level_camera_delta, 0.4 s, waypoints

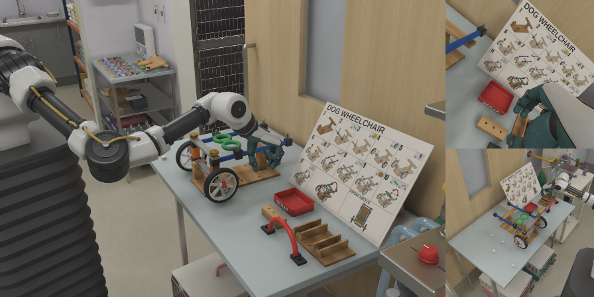R 88 545 1056, 0 100 0, 90 0 44, 33, tips 15 23 124, 23 70 125, 6 71 125, -10 40 66, -21 39 59. Base. Camera 734, -2 42 91, 100 5 0

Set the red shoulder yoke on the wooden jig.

R536540401500500500501t500500500i500500500m500500499r500500500l499500499 B500500500
